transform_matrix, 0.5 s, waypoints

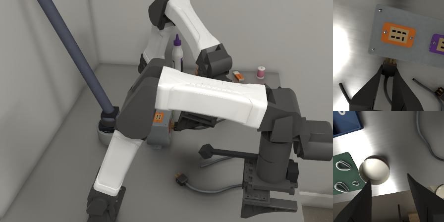R 397 -294 922, 3 -2 -100, 4 100 -2, 75. L 212 11 857, -28 -2 -96, -1 100 -2, 25. Camera 328 -776 1532, -15 77 -61, 99 17 -4
right matrix: -0.999 0.045 0.030 0.397 0.044 0.999 -0.019 -0.294 -0.031 -0.018 -0.999 0.922; gripper: 0.075
left matrix: -0.959 -0.011 -0.282 0.212 -0.004 1.000 -0.023 0.011 0.282 -0.021 -0.959 0.857; gripper: 0.025

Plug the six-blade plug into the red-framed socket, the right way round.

left matrix: -0.958 -0.021 -0.285 0.211 -0.016 1.000 -0.019 0.011 0.285 -0.014 -0.958 0.856; gripper: 0.015
